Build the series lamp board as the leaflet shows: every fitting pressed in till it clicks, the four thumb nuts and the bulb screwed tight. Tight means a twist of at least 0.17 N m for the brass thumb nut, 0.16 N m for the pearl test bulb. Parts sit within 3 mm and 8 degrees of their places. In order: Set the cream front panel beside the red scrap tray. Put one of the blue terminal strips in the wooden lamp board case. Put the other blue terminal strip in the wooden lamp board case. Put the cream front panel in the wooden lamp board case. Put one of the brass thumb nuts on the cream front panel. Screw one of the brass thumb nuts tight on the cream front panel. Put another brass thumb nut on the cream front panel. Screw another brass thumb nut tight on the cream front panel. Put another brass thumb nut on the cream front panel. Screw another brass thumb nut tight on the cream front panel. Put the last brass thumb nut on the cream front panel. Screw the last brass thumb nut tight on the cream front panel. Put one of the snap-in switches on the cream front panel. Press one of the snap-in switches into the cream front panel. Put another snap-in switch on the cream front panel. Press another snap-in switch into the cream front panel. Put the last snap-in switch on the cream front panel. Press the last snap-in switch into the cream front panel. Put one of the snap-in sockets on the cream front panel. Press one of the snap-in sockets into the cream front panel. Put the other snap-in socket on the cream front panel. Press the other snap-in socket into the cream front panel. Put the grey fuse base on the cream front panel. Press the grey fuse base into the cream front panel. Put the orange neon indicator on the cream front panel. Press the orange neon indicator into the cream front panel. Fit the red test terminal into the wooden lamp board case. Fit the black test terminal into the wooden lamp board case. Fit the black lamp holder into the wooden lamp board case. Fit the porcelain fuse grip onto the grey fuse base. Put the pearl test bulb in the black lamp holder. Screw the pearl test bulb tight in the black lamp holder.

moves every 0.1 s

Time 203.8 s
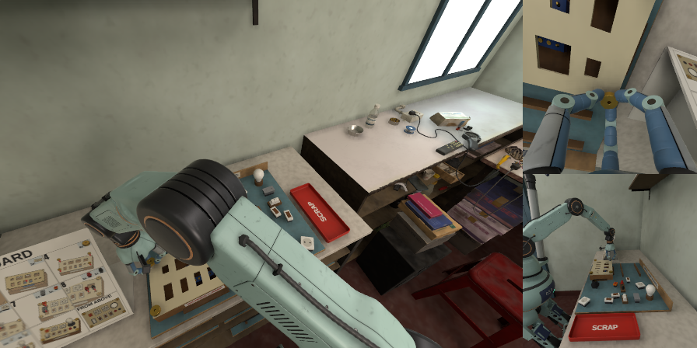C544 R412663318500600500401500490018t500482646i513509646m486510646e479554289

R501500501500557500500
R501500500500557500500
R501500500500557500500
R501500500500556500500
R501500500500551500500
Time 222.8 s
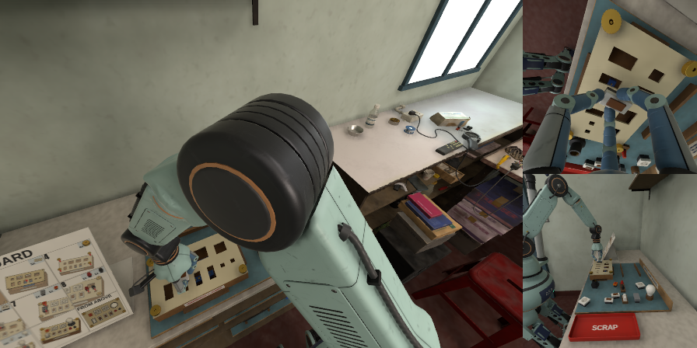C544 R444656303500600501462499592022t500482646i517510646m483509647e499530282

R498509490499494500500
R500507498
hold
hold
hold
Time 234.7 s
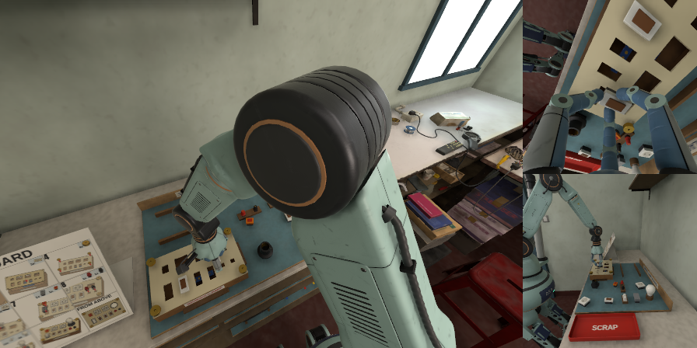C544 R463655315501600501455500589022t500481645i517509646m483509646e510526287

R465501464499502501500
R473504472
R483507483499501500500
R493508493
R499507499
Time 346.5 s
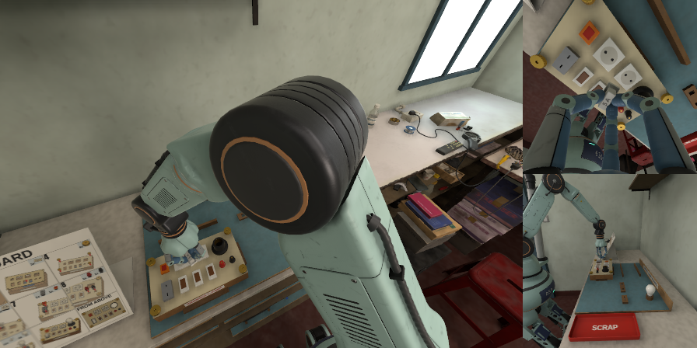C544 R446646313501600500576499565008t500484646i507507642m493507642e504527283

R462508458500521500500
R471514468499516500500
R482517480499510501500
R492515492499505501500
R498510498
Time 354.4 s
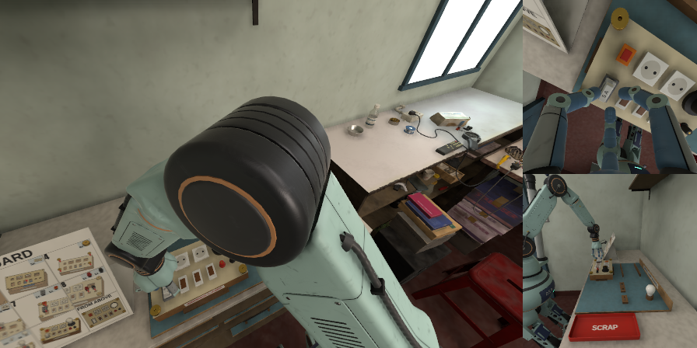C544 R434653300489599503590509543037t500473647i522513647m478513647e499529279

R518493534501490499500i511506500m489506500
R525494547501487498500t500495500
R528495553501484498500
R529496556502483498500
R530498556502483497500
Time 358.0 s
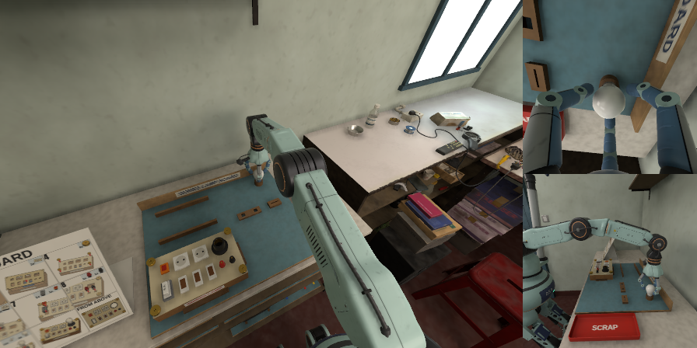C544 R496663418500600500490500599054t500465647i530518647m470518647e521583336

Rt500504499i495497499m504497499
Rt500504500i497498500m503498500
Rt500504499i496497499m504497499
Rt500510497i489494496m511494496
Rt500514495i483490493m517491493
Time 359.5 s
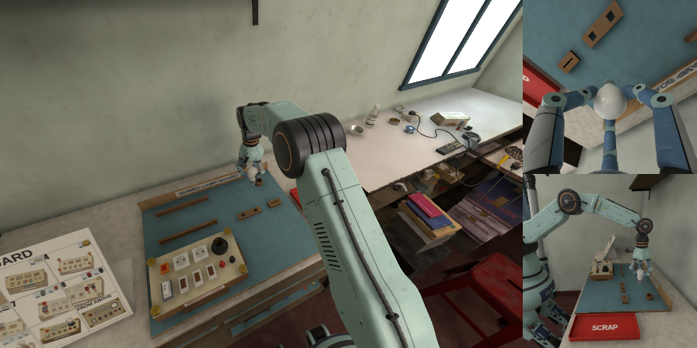C544 R490645399500600500423500564041t500472646i525514646m475515646e520555324

R484488456499448500500
R484490457499449499500
R484491457500449499500
R484492457499449500500
R484493456499448500500
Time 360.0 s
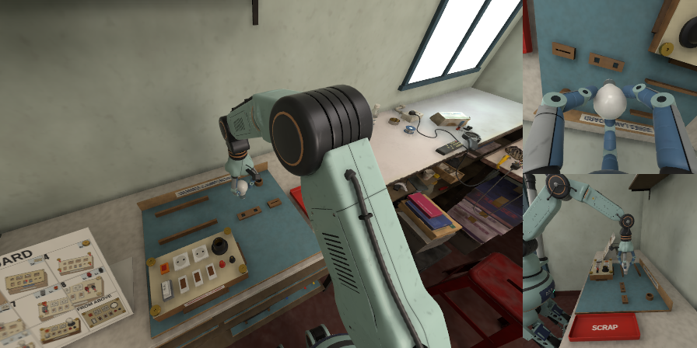C544 R481640375500600500404500472041t500472646i525514646m475515646e518538309

R485494457499449500500
R484494457499449500500
R484495457499449500500
R484495457500449500500
R484496457500449500500
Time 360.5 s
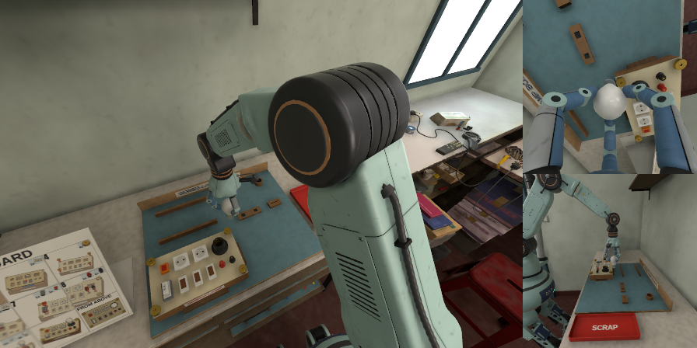C544 R472637351500600501470501405041t500472646i525514646m475515646e517528296

R485497458499450500500
R485498459499451500500
R487501464499456500500
R490503473499467500500
R493505483499479500500
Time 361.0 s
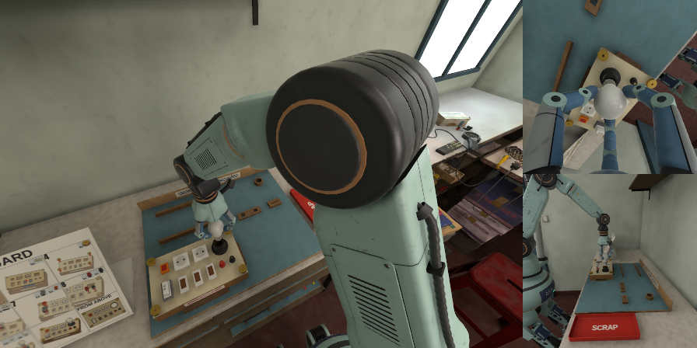C544 R465638332501600500545500411041t500472646i525514646m475515646e517523287

R497508493500491500500
R500507498
hold
hold
hold
R500503502
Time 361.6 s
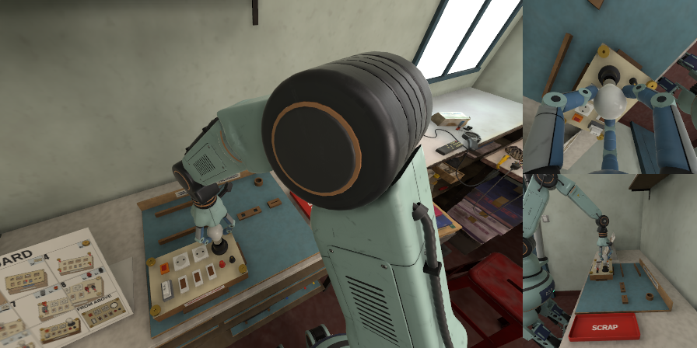C544 R465640331501600500549500413041t500472646i525514646m475515646e516523287

R500506502
R500506501
R500505500
R500504500
R500504500
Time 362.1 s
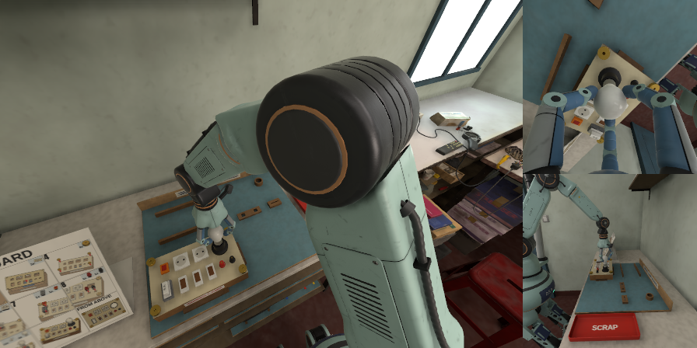C544 R465643331501600500549500413041t500472646i525514646m475515646e515525288

hold
hold
hold
R500503500
R500507500t500512496i484492493m515491494
R500507500i485492494
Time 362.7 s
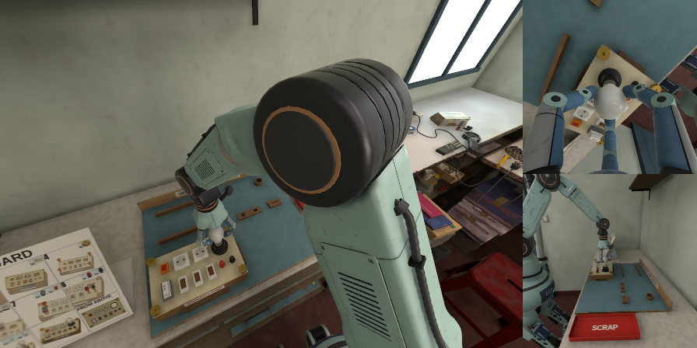C544 R465645331501600500549500413041t500472646i525514646m475515646e514525289

R500504500500503500500m514492495
R500501500500518500500i486492494
R500501500500534500500t500511496
R500501500500546500500
R500501500500552500500
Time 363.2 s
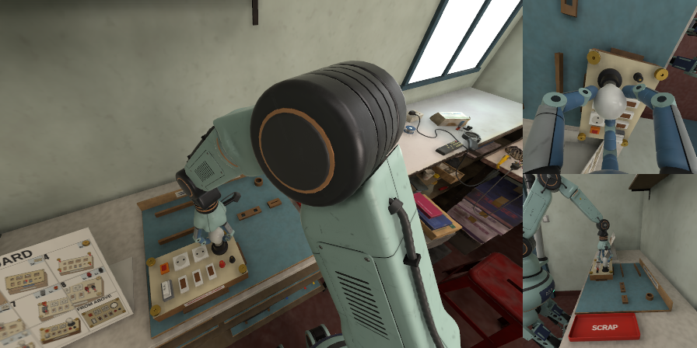C544 R465646331501600500506500400041t500472646i525514646m475515646e513526289

R500501501500555500500
R500501501500555500500
R500501500500555500500
R500501500500554500500
R500501500500555500500
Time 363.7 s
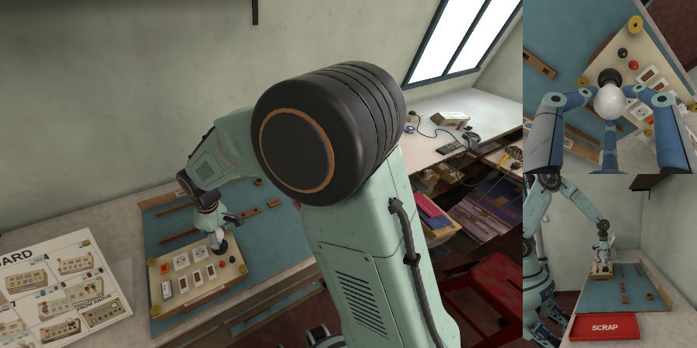C544 R465646331500600499417500444041t500472646i525514646m475515646e513526289

R500501501500556500500
R500501501500556500500
R500501500500555500500
R500501500500554500500i485494495m512491495
R500501501500555499500
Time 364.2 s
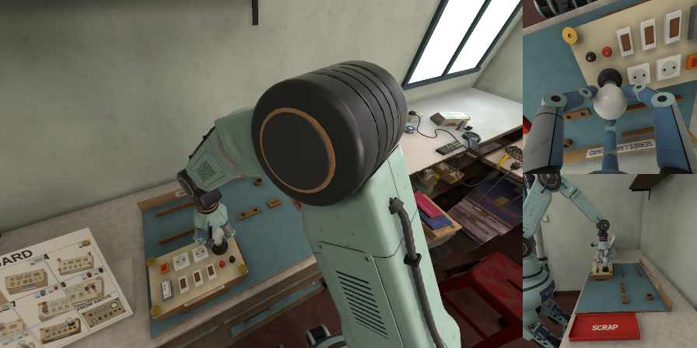C544 R465646331500600500410500544041t500472646i526514646m476515646e514526289

R500501501500555499500
R500501501500555500500
R500501501500555500500
R500501501500556500500
R500501501500555500500
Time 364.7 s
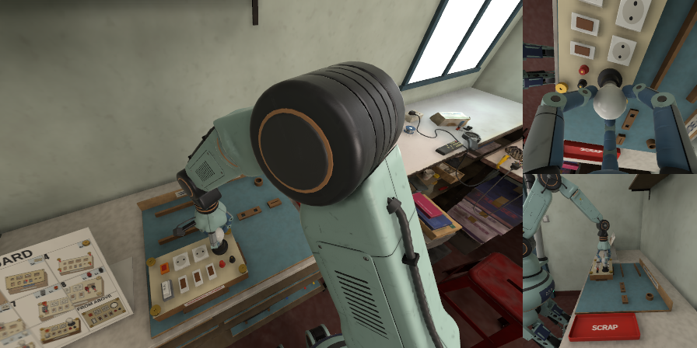C544 R465646331500600500493500600041t500471646i525514646m475515646e513526290

R500501501500555500500
R500501501500555500500
R500501501500554500500
R501501501500549499500
R501501500500541499500
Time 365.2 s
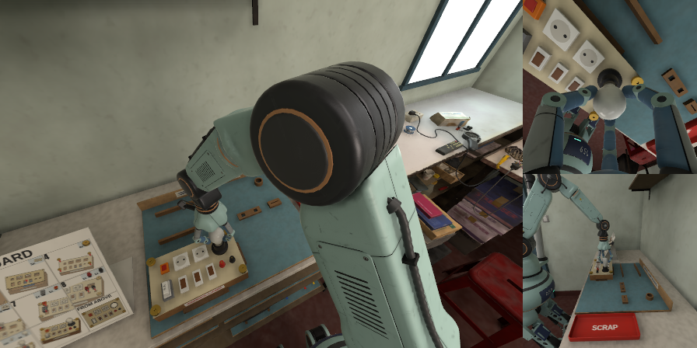C544 R465646331500600500581500559041t500471646i525514646m475514646e513526290

R500501500500525500500
hold
hold
hold
Rt500506498i493497498m507496498
R500501500500499500500t500499500i500499500m501500500
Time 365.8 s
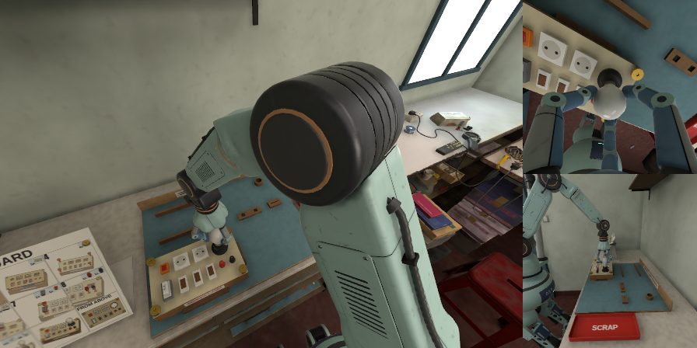C544 R465646331500600500592500540042t500471646i525514646m475514646e513526290

R500501500500497500500t500498500i502501500m498501500
R500501500500494500500t500496500i503502500m497502500
R500500500500482500500i503502500m497502500
R500499500500469500500
R500499500500457500500t500498500i502501500m498501500
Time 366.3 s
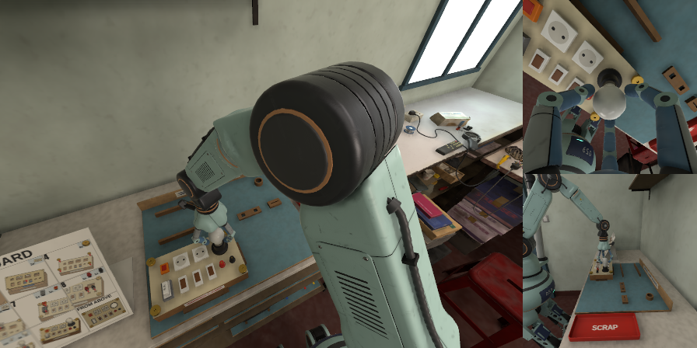C544 R465646331500600500572500569051t500466646i529517646m471516647e513526290

R500499500500449500500m499501500
R500499500500446500500m499501500
R500499500500446500500i501501500
R500500500500445500500
R500500500500445500500
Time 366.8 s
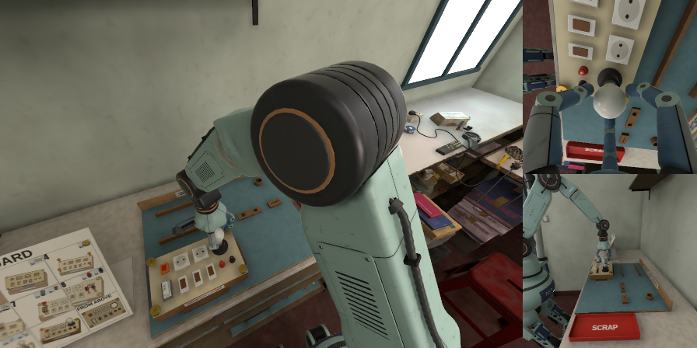C544 R465646331500600500478500598054t500465646i530518646m470517647e513526289

R500499500500446500500
R500499500500445500500
R500500500500445500500
R500500500500445500500
R500499499500445500500
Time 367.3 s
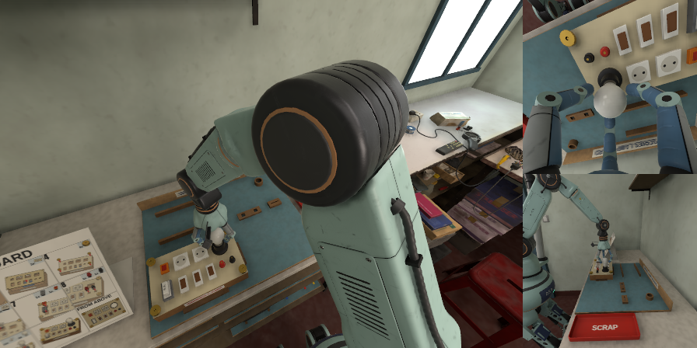C544 R465646331500600500405500531054t500465646i530518646m470517647e514525289

R500499499500445499500
R500499500500445499500
R500500500500445500500
R500500500500446500500
R500499500500446500500
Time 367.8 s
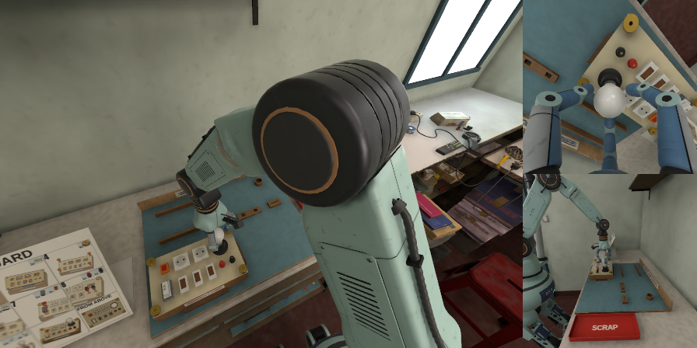C544 R465645331500600500425500434054t500465646i530518646m470517647e514525289

R500499500500452500500
R500499500500459500500
R500500500500476500500
hold
hold
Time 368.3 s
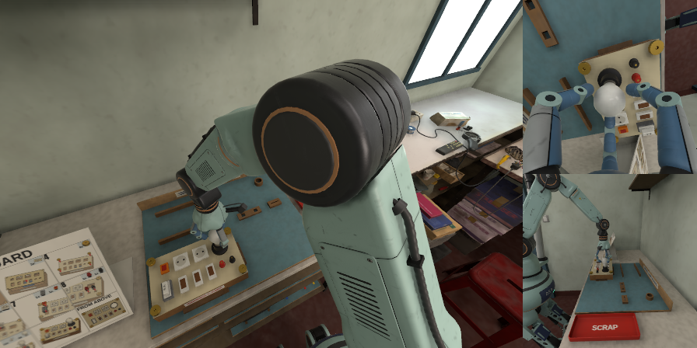C544 R465645331500600500465500406054t500465646i530518646m470517647e514525289

hold
Rt500505500i496497500m504498500
R500500500500501500500
R500500500500502500500t500505500m504498500
R500500500500506500500t500504500i496498500m504497500
R500500499500518500500t500503499i497498499m504498499
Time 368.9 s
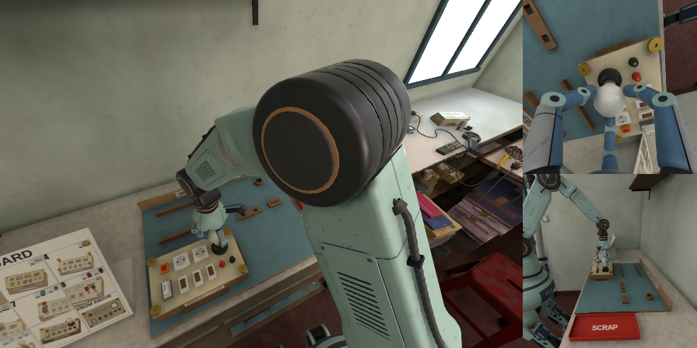C544 R465645331500600500457500410045t500470647i526515647m473516647e514525289

R500501499500531500500t500507498i492496497m509494497
R499501500500543500500t500511496i487493495m513492494
R499500500500551500500m513492494
R500500500500555500500
R500500500500555500500m512492495
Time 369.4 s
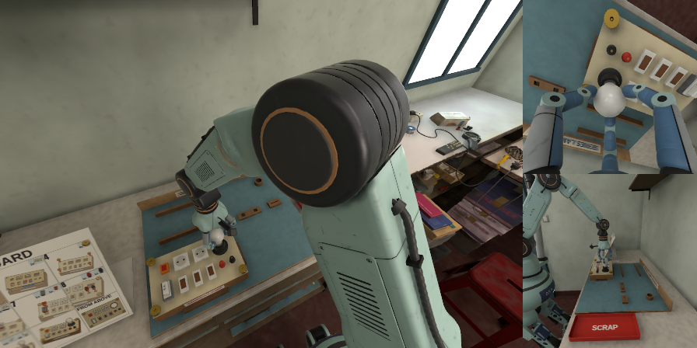C544 R465645331500600500403500476042t500471646i525514646m475515646e514525289

R500500500500555500500
R500500500500556500500
R500500500500555500500
R500500500500555500500
R500500500500555500500
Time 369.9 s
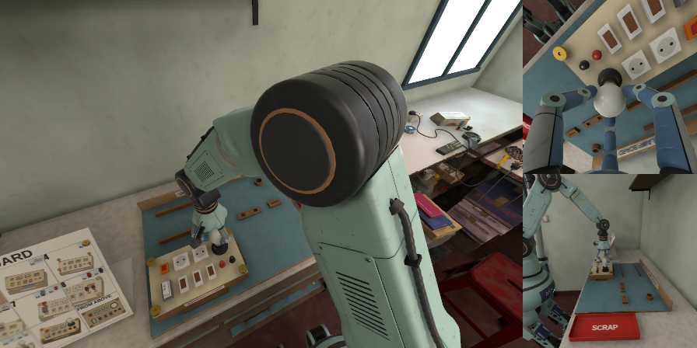C544 R465645331501600500431501572042t500471646i525514646m475515646e513526289

R500500500500555500500
R500500499500556500500
R500500499500555500500
R500500499500556500500
R500500500501556500500
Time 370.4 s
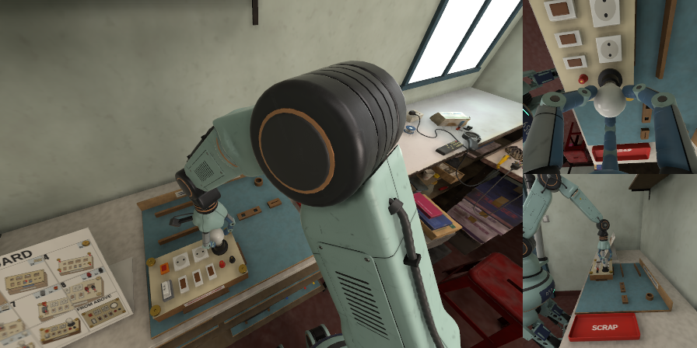C544 R465646331501600500529500596042t500471646i525514646m475515646e513526289

R500500500501555500500
R500500499500556500500
R500500499500556500500m511490495
R500500499500555500500
R500500499500556500500
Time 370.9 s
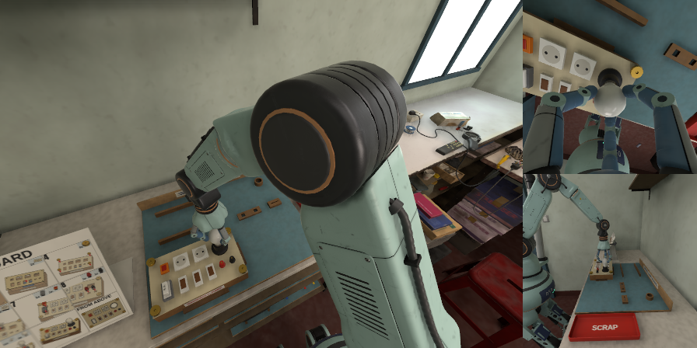C544 R465646331500600500597500523042t500471646i525514646m475515646e513526289

R500500499500554500500
R500500499500550500500
R500500499500542500500
R500500499500525500500
hold
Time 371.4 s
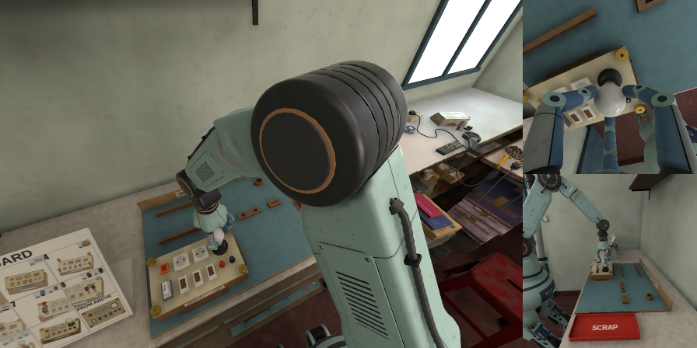C544 R465646331500600500589500454042t500471646i525514646m475515646e513526289

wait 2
Rt500505498i494497498m506495498
Rt500501500i499500500m501500500
R499500499500497500500t500498500i502501500m498501500
R499500500500493500500t500496500i503502500m496502500
R500500500500482500500
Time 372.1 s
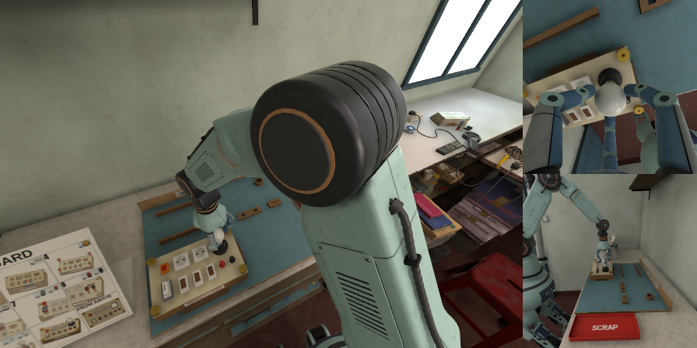C544 R465646331500600500592500462049t500467646i528516646m472516646e513526289

R500500500500469500500m498501500
R500500500500457500500i501501500m499501500
R500500500500448500500i501501500
R500500500500445500500
R500500500500445500500t500499500m499500500
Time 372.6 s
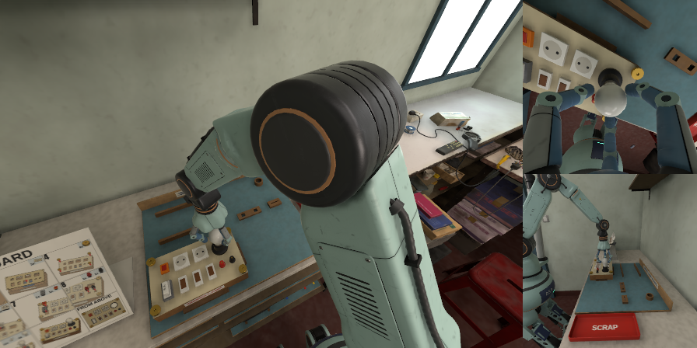C544 R465646331500600500588500548052t500466646i530517646m471517646e513526289

R500500500500445500500
R500500500499444500500
R500500500499445500500
R500500501500445500500
R500500500500444500500
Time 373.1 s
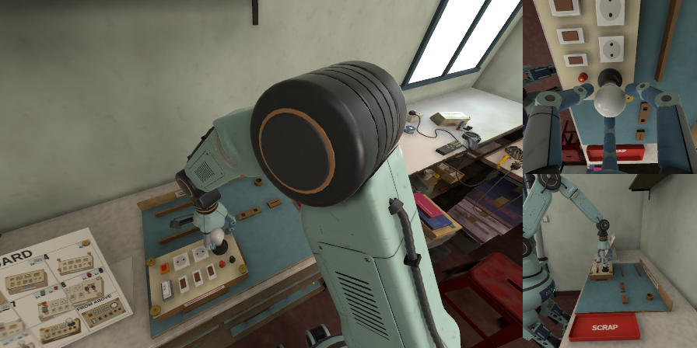C544 R465646331500600500502500600053t500465646i530517646m470517646e513526289

R500500500500444500500
R500500500500444500500
R500500500500445500500
R500500500500445500500
R500500500500444500500
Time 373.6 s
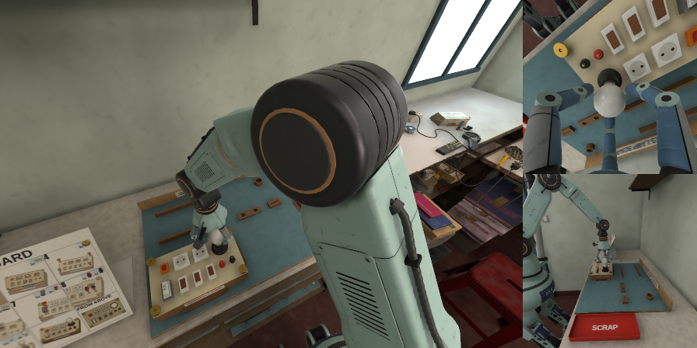C544 R465646331500600500414500551053t500465646i530517646m470517646e513526289

R501500500500444500500
R501500500500444500500
R500500500500444500500
R500500500500445500500
R500500500500445500500
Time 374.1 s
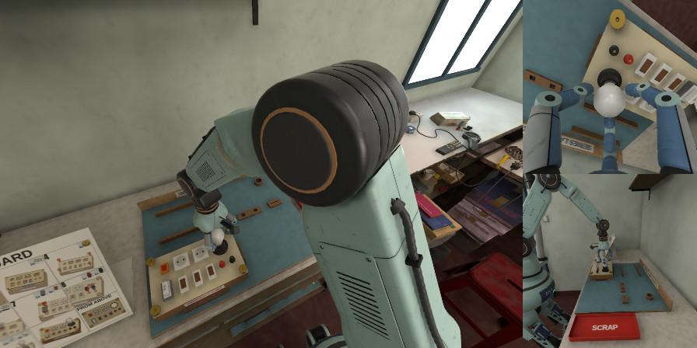C544 R465646331500600500414500450053t500465646i530517646m470517646e514525289

R500500500500446500500
R500500500500450500500
R500500500500459500500
R500500500500476500500
R500500500500492500500
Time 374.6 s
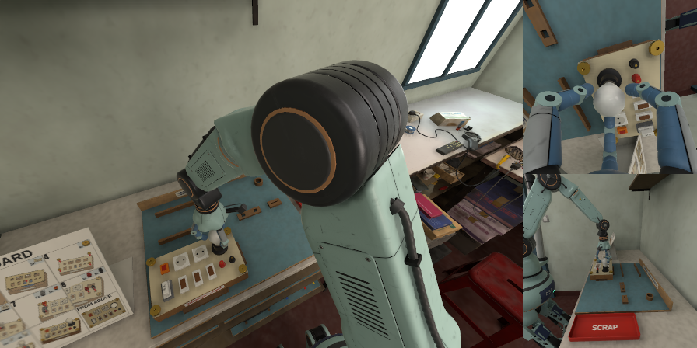C544 R465646331500600499467499406053t500465646i530517646m470517646e514526289

hold
hold
Rt500505500i496498500m504498500
R500500500500501500500
R500500500500502500500t500505500i496498500m504498500
R500500500500506500500t500505500i496498500m504498500
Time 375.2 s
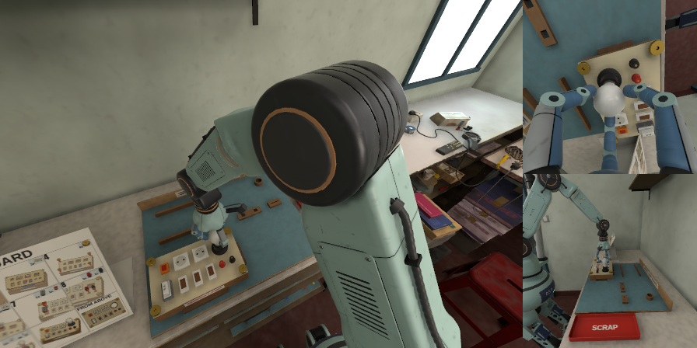C544 R465646331500600499465499406045t500469647i526515646m473516647e514526289

R500500500500518500500t500502499i498499499m503498499
R500500500501531499500t500506498i492496497m508495497
R500501500501543499500t500510496i487493495m513492495
R499501500500552500500i487493495m513491495
R500500500500555501500
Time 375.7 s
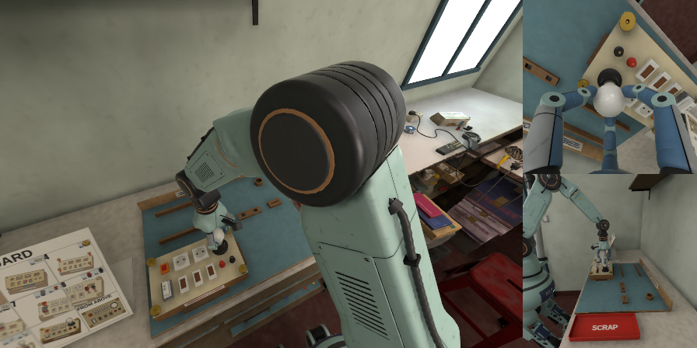C544 R465646331500600500411500455042t500471646i525514646m475515646e513526289

R500500500500555500500t500510497
R500500500500556500500
R500500500500556500500
R500500500500555500500
R500500500500556500500
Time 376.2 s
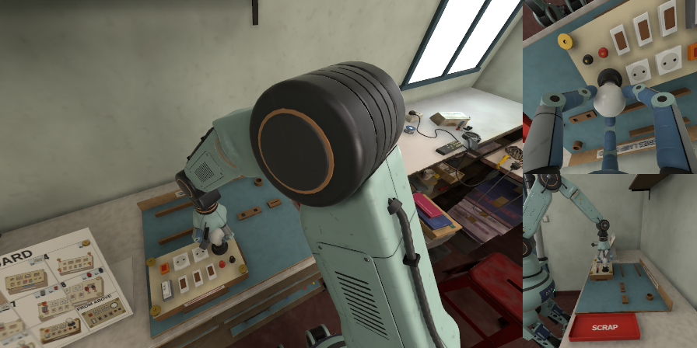C544 R465646331501600500416501555042t500471646i525514646m475515646e513526289

R500500500501556500500
R500500500501556500500
R500500500500556501500
R500500500500556501500
R500500500500555500500
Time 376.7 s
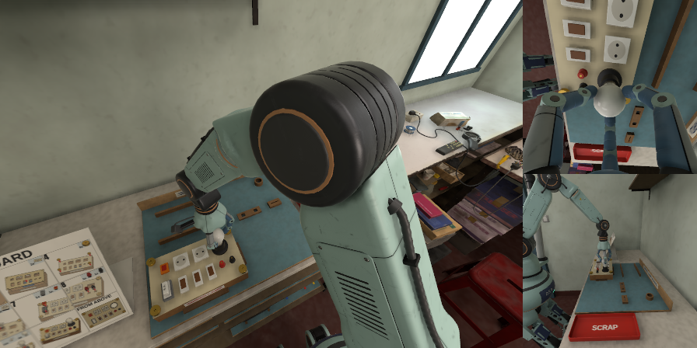C544 R465646331500600500507500600042t500471646i525514646m475515646e513526289

R500500500500555500500
R500500500500556500500
R500500499501557500500
R500500499501556500500m511490495
R500500500500555500500
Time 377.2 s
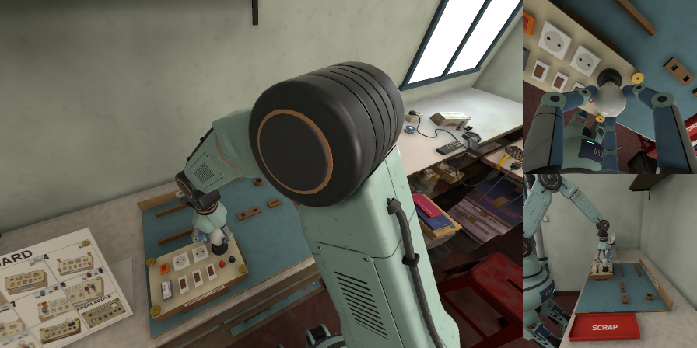C544 R465646331501600500590499543042t500471646i525514646m475515646e513526289

R500500500500555500500
R500500499501555500500
R500500499501550500500
R500500499500541501500
R500500500500525500500
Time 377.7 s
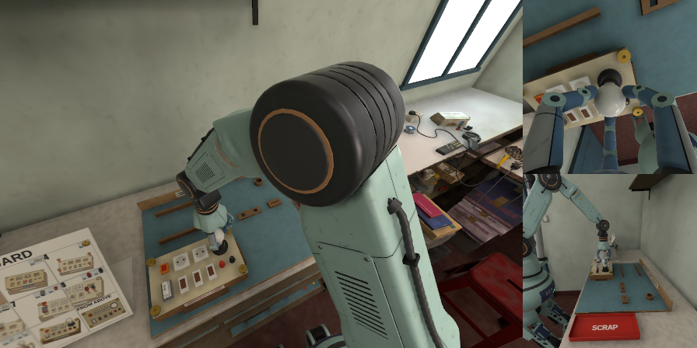C544 R465646331500600500590500457042t500471646i525514646m475515646e513526289

hold
R499500499500501500500
hold
Rt500507498i490496497m509493497
R499500500500499500500t500502499i497499499m503498499
Rt500499500i501500500m499500500
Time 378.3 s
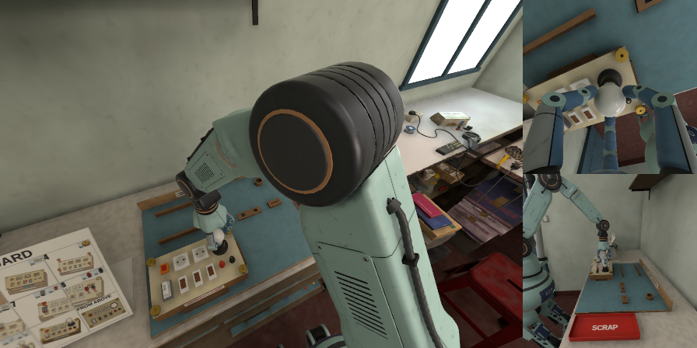C544 R465646331501600500589500454043t500470646i525515646m474515646e513526289

R500500499500497500500t500497500i503501500m497501500
R500500499500494500500t500496500i503501500m496502500
R500500500500482500500i502501500
R500500500500469500500
R500500500500457500500t500499500i501501500
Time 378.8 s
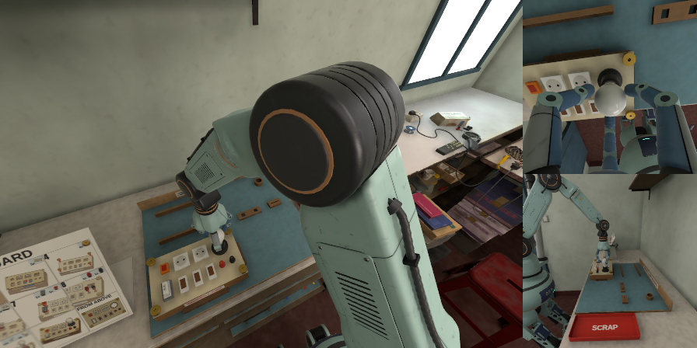C544 R465646331500600500599500488051t500466646i529516646m470517646e513526289

R500500500500448500500i501501500
R500500500500445500500i501501500
R500500500500445499500
R500500500499444499500
R500501500499444500500
